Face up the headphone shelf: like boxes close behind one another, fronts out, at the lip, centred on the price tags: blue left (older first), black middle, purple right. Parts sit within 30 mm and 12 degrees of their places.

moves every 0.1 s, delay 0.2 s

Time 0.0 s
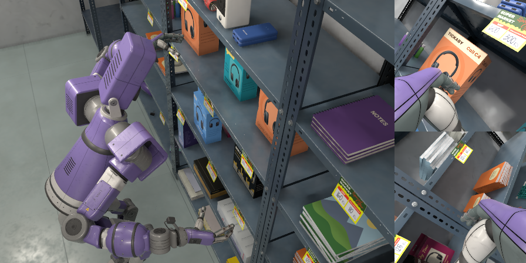C545 R513811445553514583582515445096t515488623i521606624m504606625r487607622e394808433 L477746619597525493490509401096t515512623i521394624m504394625r487393622e391781645

hold
B500502499
B499506496
B497511493
B495517489
B494522486
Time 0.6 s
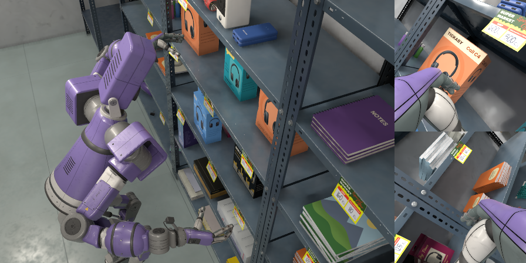C545 R511811446554514583582515444096t515488623i521606624m504606625r487607622e392808435 L476746620596525492489509401096t515512623i521394624m504394625r487393622e391781647

B493527483
B492530481
B492534479
B492536478
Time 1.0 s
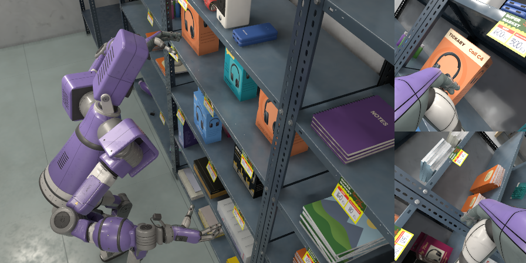C545 R499811448558514580579515440096t515488623i521606624m504606625r487607622e379808443 L473746623596525487484510402096t515512623i521394624m504394625r487393622e388781654

B491538476
B491537476
B491537476
B491535478
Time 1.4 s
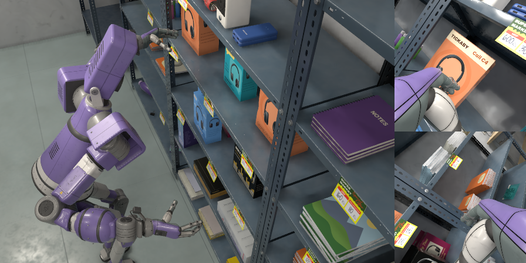C545 R482811452564514576574514435096t515488623i521606624m504606625r487607622e362808455 L468746629595525481478509403096t515512623i521394624m504394625r487393622e386781666

B492533479
B493529481
B494524484
B495520487
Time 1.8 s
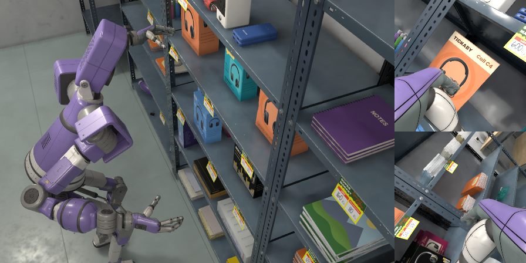C545 R467810457568514572570514430096t515488623i521606624m504606625r487607622e348808467 L463746634594525475472509405096t515512623i521394624m504394625r487393622e385781676

B496515490
B497510494
hold
hold
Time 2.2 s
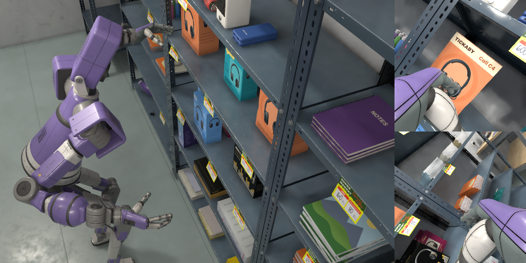C545 R460810459570514570568514428096t515488623i521606624m504606625r487607622e341808473 L462746637593525472469509405096t515512623i521394624m504394625r487393622e384781681

hold
hold
hold
L499499500
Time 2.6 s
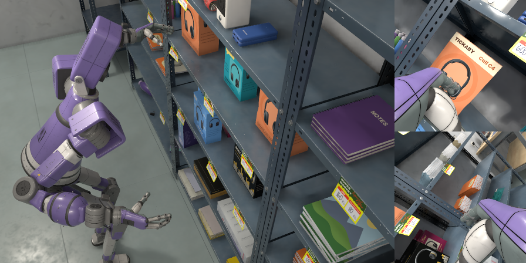C545 R460811459570514570568515428096t515488623i521606624m504606625r487607622e341808473 L462746636593525472469509405096t515512623i521394624m504394625r487393622e384781681

R500494500e503508505 L499493499e518512493
R500486500500500499500e506512508 L499484499501500499500e535522483
R501481500e507507508 L500480500e540522475
R500482500e506502506 L501482500e538518470
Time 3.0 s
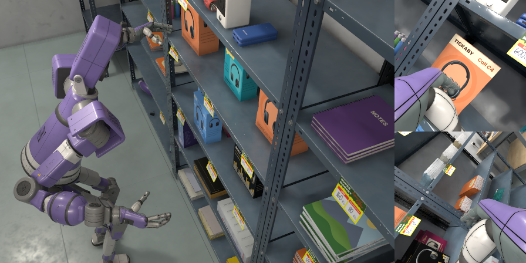C545 R460808459571514570568514428096t515488623i521606624m504606625r487607622e342810475 L461742636593524472469510406096t515512623i521394624m504394625r487393622e391785677

R500489500500500501500e505502505 L502491501499500501500e534520468
R500497500e504504503 L502500501e529521471
R500500500e502504502 L502502501e516513483
hold
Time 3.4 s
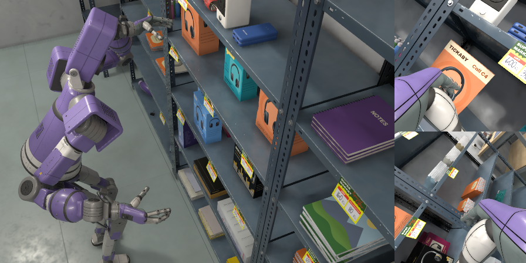C545 R460803459570514570568514428096t515488623i521606624m504606625r487607622e344811477 L462737637592525471468509406096t515512623i521394624m504394625r487393622e404793664

hold
hold
B497500500
B488500501
B476501501
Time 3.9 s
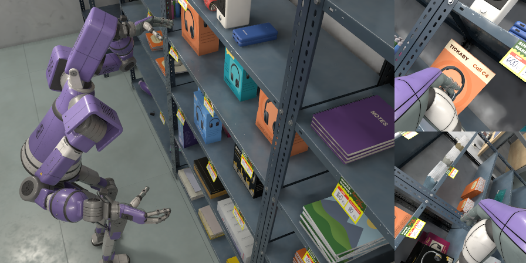C545 R460803459570514570568514428096t515488623i521606624m504606625r487607622e344812477 L462738637593525472468509406096t515512623i521394624m504394625r487393622e405794663

B471502501
B479502500
hold
hold
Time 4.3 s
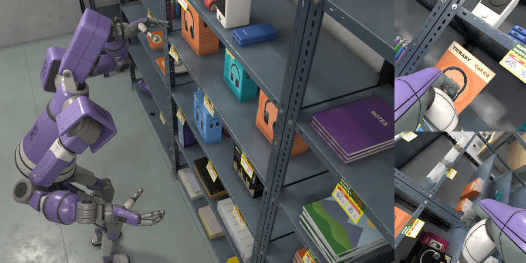C545 R450802456570514570568514428096t515488623i521606624m504606625r487607622e335812474 L452737633593525472469510406096t515512623i521394624m504394625r487393622e396794660

hold
hold
hold
hold
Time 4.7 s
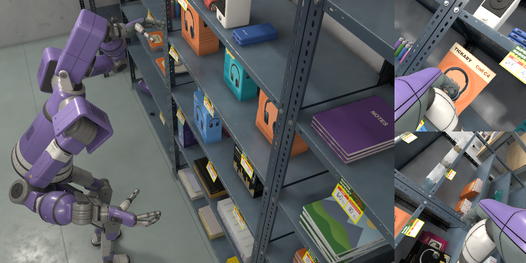C545 R451803456570514570568515428096t515488623i521606624m504606625r487607622e335812474 L453738634593525472469509406096t515512623i521394624m504394625r487393622e396794660

hold
hold
L499500499
hold
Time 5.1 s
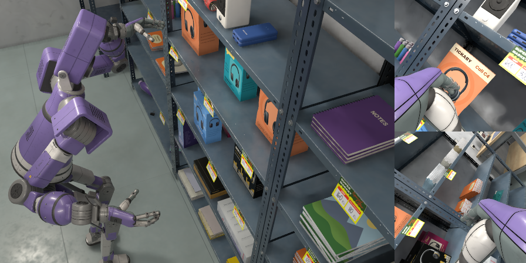C545 R451803456570514570568514428096t515488623i521606624m504606625r487607622e335812474 L453738634593525472469509406096t515512623i521394624m504394625r487393622e396794660

R501501501501500501500 L500502500500500501500
R508508508506499504500 L496510502498502505500e488498509
R515515516511498507500 L491521502495504510500e476497517
R520523525515498511500 L488530502493505513500e469499519
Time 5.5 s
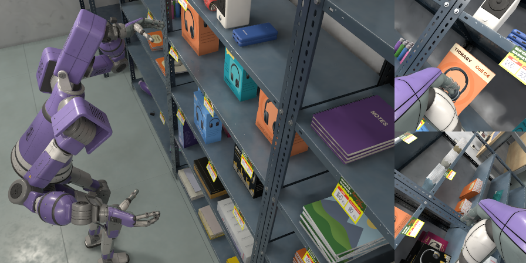C545 R451803456570514570568516429096t515488623i521606624m504606625r487607622e336811473 L452738633592526471468509406096t515512623i521394624m504394625r487393622e394794661

R522527532516497514500 L489535500491505513500e468502516
R521530538515496516500 L493538498488504512500e468505513
R518530540512495516500 L497538496486503511500e469506510
R514530543509494517500 L501540494485501510500e470506508
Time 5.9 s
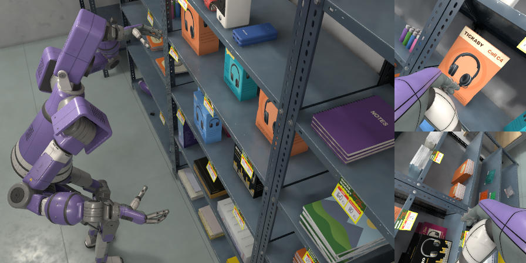C545 R460813468565508575566542438096t515488623i521606624m504606625r487607622e340807464 L447752634584538462462493408096t515512623i521394624m504394625r487393622e382795668

R512530544507494517500e526500482 L505540493484499508500e474508505
R509529544504494517500e528508488 L508540493484497506500e483516498
R507527544501495516500e529512491 L509539494484496504500e491524491
R504527546498494515500 L510540493484495503500e494528487
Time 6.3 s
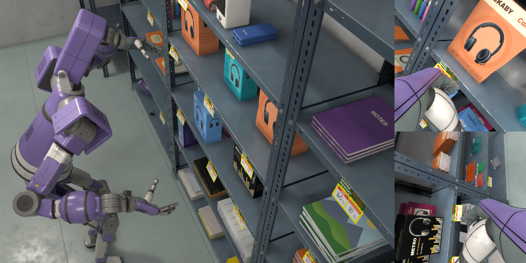C545 R466826486556511582558565451096t515488623i521606624m504606625r487607622e351807456 L448769631579540453464467413096t515512623i521394624m504394625r487393622e371799670

R502526547496494514500 L511540492485493502500
R500525548493494513500 L510540491486492501500
R499524547491494511500 L509540492487492501500e493533477
R498522548488494509500 L507540492488492500500e490533475
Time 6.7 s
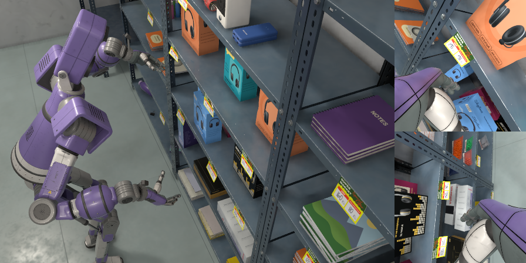C545 R468838506546524586547575454096t515488623i521606624m504606625r487607622e364814454 L452786627581533451473447420096t515512623i521394624m504394625r487393622e368812664

R496520549486494506500 L506540492489491499500e486531475
R495517550485495502500 L504540492491490498500e482528476
R494513551485495498500 L502541491493490497500e479531468
R492508552486494493500 L499541491495491496500e475536456
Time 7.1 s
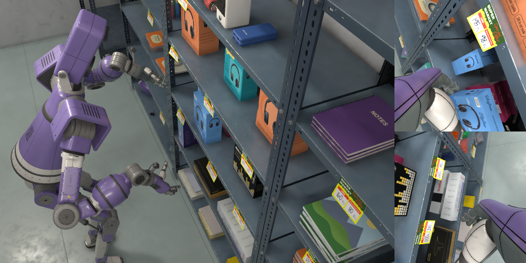C545 R468848526535544583542572445096t515488623i521606624m504606625r487607622e382824459 L455802624587525457483433428096t515512623i521394624m504394625r487393622e362825654

R491504552488494489500 L495540490497492495500e470535447
R488499553491493486500 L490539490500492494500e461530443
R486494551494493483500 L486535490504494493500e456518452
R482490550499492481500 L482530490509497493500e453506468
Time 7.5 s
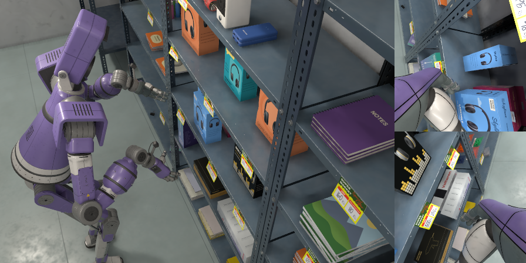C545 R466851548535556576554554436096t515488623i521606624m504606625r487607622e392836474 L454819620593517467488429430096t515512623i521394624m504394625r487393622e348839634

R479486548502492481500 L480524489513500493500e452499472
R477483545506491481500 L478517488518504494500e453493476
R475481541509491482500 L477511488521508495500e457488487
R474482535510491484500 L479507489523510497500e464485501
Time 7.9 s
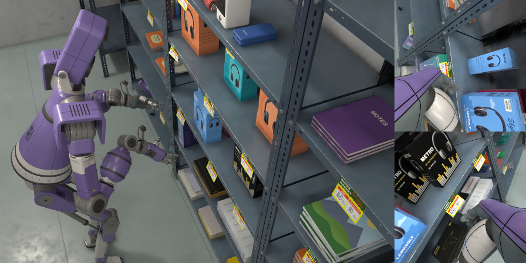C545 R459846570540548578573535441096t515488623i521606624m504606625r487607622e388841486 L447831616595511471483441421096t515512623i521394624m504394625r487393622e327840622

R475482529510491486500 L483503490521510498500e473485509
R478483524510492489500 L487501492518509498500e481487511
R480486519509493491500 L490501493515508499500e486489510
R488491511506495494500 L494500496509505499500e492493507
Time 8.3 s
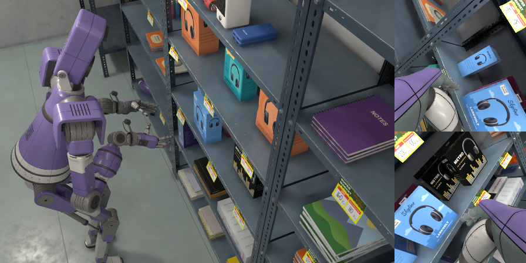C545 R449837585538528588587523455096t515488623i521606624m504606625r487607622e382842488 L438834612591516463469470410096t515512623i521394624m504394625r487393622e315834625

hold
R500499501t505495499 Lt496500500
Rt506494499 Lt495500500
Rt507493498 Lt496500500
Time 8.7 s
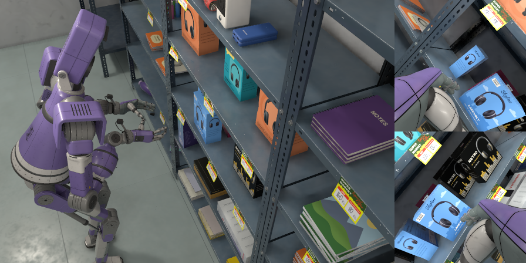C545 R445834589534520592591519462096t511492624i521606624m504606625r487607622e380842488 L436833611589519459462480410096t519512623i521394624m504394625r487393622e313831627

Rt507492498 Lt503496501i502492497m500496500r500499500
Rt508492498 Lt536467500i505480490m500485497r499492497
Rt507491497 Lt554433484i510467477m501465487r495479490
R500500500500501501500t503495498 Lt543413467i511469475m502461480r492471484
Rt498502501 Lt516429464m502469480r492473481
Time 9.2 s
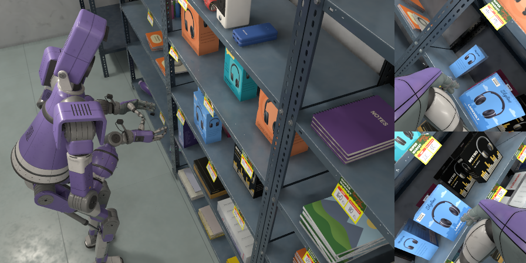C545 R445834589534519592591519462096t518486623i521606624m504606625r487607622e380842488 L436834610589519459462480410096t540497625i524381618m504384624r487389620e313832627

Rt496504502 Li504490488m501484485r494481483
Lt495485491m500492490r497488487
Lt496494497
Lt498497498
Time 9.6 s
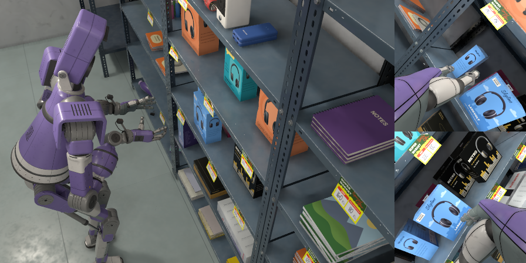C545 R445834589535519592590520462096t516487623i521606624m504606625r487607622e380842488 L436834610589519459463480409050t571416589i534355595m506346602r478356599e313832627

Rt510504502i502508497m500503500r500501500
Rt542537499i506520489m500518496r498509497
Rt556570483i510533477m501532489r495523489
Rt541589464i511531474m502540479r492531481
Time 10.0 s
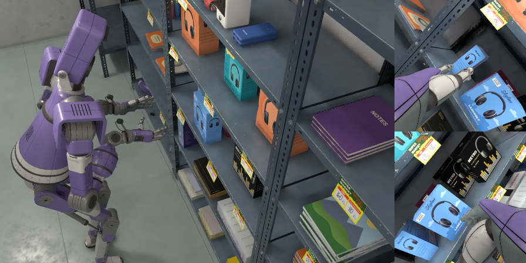C545 R445834589535519592590520462096t521490624i522609623m504608625r487608622e380842488 L436834610589519459463480409047t569412586i534354593m506346602r477352593e313832627

Rt515567466i508521480m502532477r492529478
Rt498537478i504512486m501519482r494519482
Rt496515489m500508491r497510489
Rt497506496
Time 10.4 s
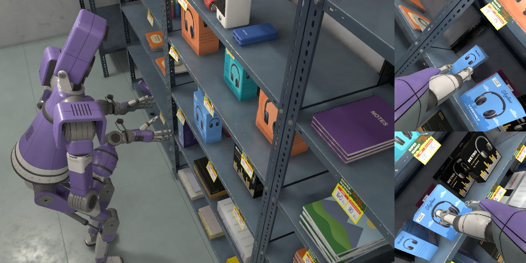C545 R445834589535519592590520462053t573578592i533640601m506652603r479642601e380842488 L436834610589519459463480409047t569412586i534354593m506346602r477352593e313832627

B501500500
B505496500
B514488500
L502501499 B524480500
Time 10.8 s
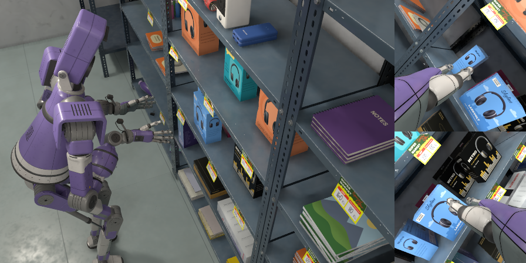C545 R445834589535519592590520462048t569587586i534644597m506657597r477648593e381842488 L436834610589519459463480409047t569412586i534354593m506346602r477352593e314832626

B533473501
R503501499 B538470501
B539468501
B537469500
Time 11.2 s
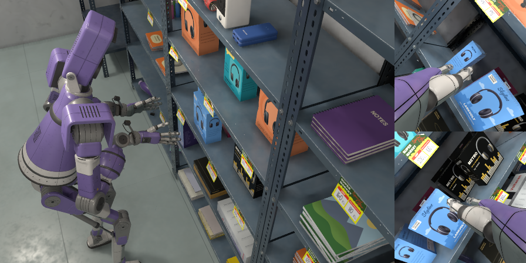C545 R458834585535519592590520462048t569587586i534644596m506657597r477648593e396842484 L449834606589519459463480409047t569412586i534354593m506346602r477352593e329832622

B533473500
B527478500
B517486501
L498499501500500500500 B507494501
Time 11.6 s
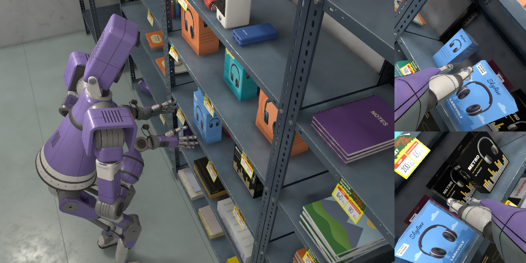C545 R478834579535519592590520462048t569587586i534644596m506657597r477648593e414842478 L469834600589519459463480409047t569412586i534354593m506346602r477352593e347832616

hold
hold
hold
hold
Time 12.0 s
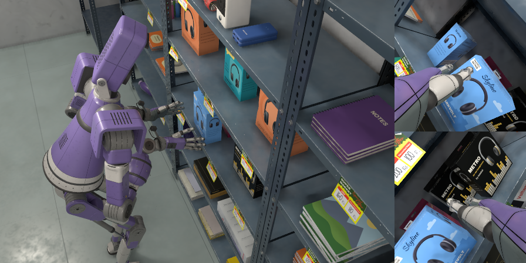C545 R481834579534519592590520462048t569587586i534644596m506657597r477648593e416842477 L472834600589519460463480409047t569412586i534354593m506346602r477352593e349832616

hold
hold
R508500490i500500499m500497504r500497503 L505500490500501500500i500503503m500499499r500503503
R518501478i499495505m500491510r501492509 L512501479500502500500i499508509m500505505r501508509
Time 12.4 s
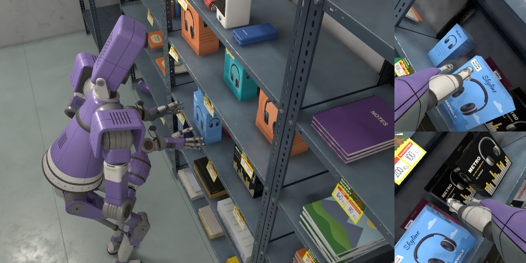C545 R481834579535519592590520462048t569587586i534644596m506657597r477648593e416842477 L472834600589519460463480409047t569412586i534354593m506346602r477352593e349832616

R526502466i499492508m500487514r501489512e520485464 L519501468499502500500i499511511m500509509r501511512e522517480
R531502459i499494506m500487513r502487512e525479457 L522501461499503500500i498512512m500510510r501512512e527519475
R534501456i499494504m500494506r501494506e525473454 L524501458499503499500i499506506m500505505r501506506e529518472
R534501457i500502498m500500499r500499501e514473460 L524502459499503499500i499504504m500506505r501505504
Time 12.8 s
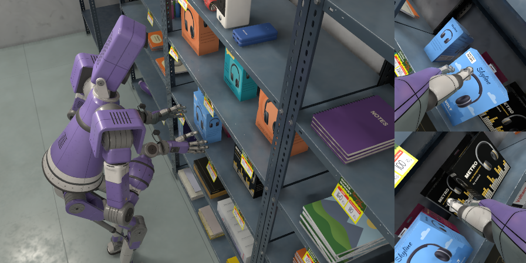C545 R488835568534519592590520462038t569587586i533635606m506647609r478639603e423836463 L477834589588518457461479410039t569412586i533363603m506352608r478361603e357838607

R535501457500500500500t499501500i501505495m500497502r501495504e501476469 L525501460499504500500t499499500i500503503m500502502
R535502456t497502499i500500499m500489507r501488509e496477473 L526501460499504500500t497498500i499507505m500508506r501508505
R534502456500500500500t496503499i499492505m500480513r502481512e496479477 L527502463499504500500t495497499i499510507m500513508r501513508
R535502455i499492505m500478512r502481510e501477478 L531502465499504499500i499508505m500510506
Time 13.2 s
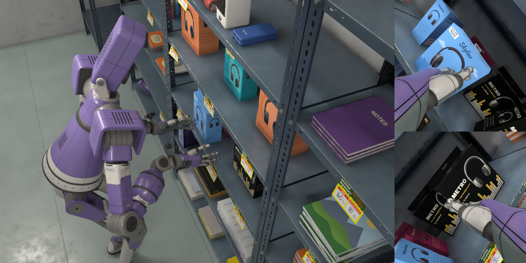C545 R502835549534519592591520463034t569588586i532632608m506642613r479632609e426825449 L487835571586517453457478413033t568412586i532369609m506358614r479368609e369844595

R535502457t502498501i501504496m500508495r499509494e503480482 L534502471499503499500t503502500i501495496m500495496r499494496
R536502458i501508493 L537501475499503500500i501492494
R537503458500500499500i501509493 L541501476499504500500m500492495e545501494
R535502461 L541501478499504500500e550498509
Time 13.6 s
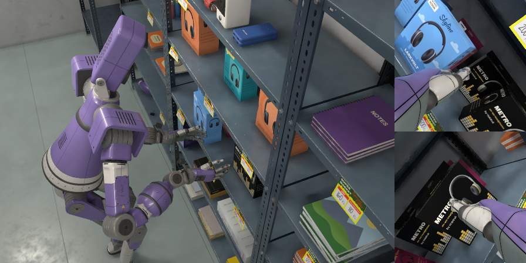C545 R516836530533519592591520463023t567589586i531624614m506630621r480623616e427815440 L500835557584515448452478415026t566411586i532374612m506364618r479373613e383846585

R531501470 L536502484499503500500e546496516
R524501480 L527501489500502500500e535495513
R514501489 L515501494e520497508
L504500498500501500500e506499503
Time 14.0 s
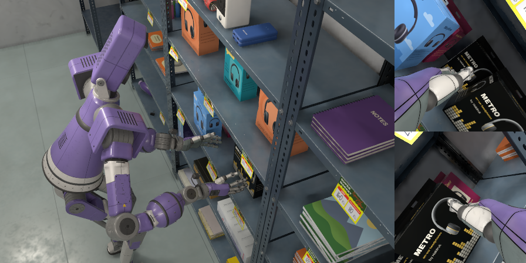C545 R529837514533519593591519464031t568588587i532628612m506640615r479633610e433808436 L515836547582515444448477418033t569412586i532369608m506359614r479368609e402844588

hold
hold
hold
hold
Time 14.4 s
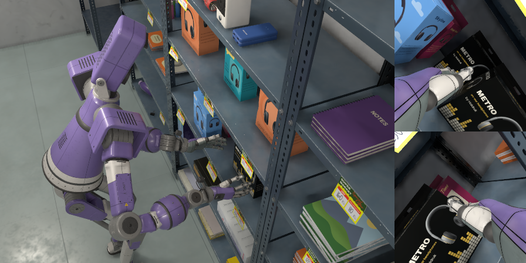C545 R531837512533519592591519463031t568588587i532628612m506640615r479633610e434808436 L517836546581514443447477418033t569412586i532369608m506359614r479368609e403844589

hold
R499501501
hold
hold
hold
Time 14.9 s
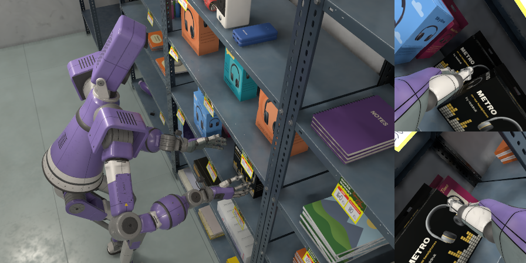C545 R531837513533519592591519463031t568588587i532628612m506640615r479633610e433809436 L517836546581515443447477418033t569412586i532369608m506359614r479368609e403844589

R507500497 L508500497e511497504
R515500496 L516501493499501500500e522494508
R523501499 L522501490499502500500e528492509
R525502505 L523501490500502500500e528490508
R521501510 L519500492500502500500e526490508
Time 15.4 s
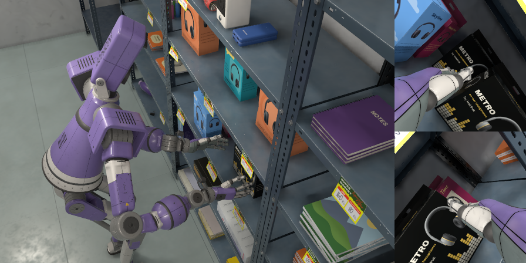C545 R535837512533519592591519463031t568588587i532628612m506640615r479633610e438808436 L522836544581514442446476419033t569412586i532369608m506359614r479368609e411842591

R516500512500499500500 L515500493e522490509
R506500511500498501500 L510501492499502500500e516492507
R498499509500498501500 L506500491499503500500e511494505
R494500508500498500500 L503500491500503500500e509495505
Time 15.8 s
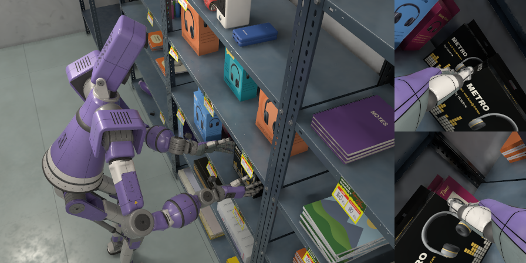C545 R543837515532519593591519465031t568588587i532628612m506640615r479633610e446808439 L529836540579514441444476420033t569412586i532369608m506359614r479368609e420838593

R494500508501497500500i501503496 L502499492500503500500e508496505
R496499506i501502497 L502498493m500502501e507496506
R497498504i501500498r500499501 Lm500504503r501503503e507496506
R498495504i501499498r500498501 L501495496499502499500i500504503m500505504r501504504e507495507
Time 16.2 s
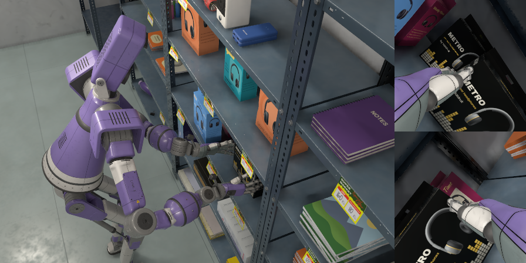C545 R542837518530518594592520467034t568588587i532633608m506641614r479634608e446808439 L530836537578514438442476422036t569412586i532366606m506356612r479365607e424836595

R498492504i501499497r500497502 L501492496i500505504m500506505r501505504e507495508
R498491503i502499497m500498502r501495503 L500489496i500505504m500507505r501505504
R498491503m501496503 L500490496i500505504r501506504
Ri501498501r501493505 L500493496m500506504
